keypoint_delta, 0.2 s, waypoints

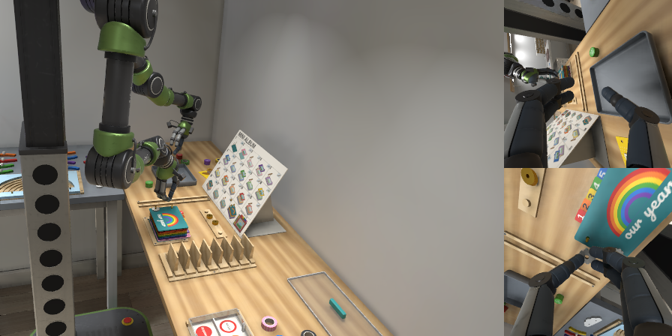R -218 734 1388, 4 99 13, -52 13 -85, 8, tips 0 -14 145, 12 10 146, -12 11 146. L -261 700 1789, -20 50 -84, 3 86 51, 40, tips 0 29 146, 12 -28 147, -12 -28 147. Base. Camera 1629, 5 39 92, 99 -12 0

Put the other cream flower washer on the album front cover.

R508503498495502490502500503t500510496i500494498m500493497 L500500500500504502500496497t500499500i500501500m500501500 B500500500
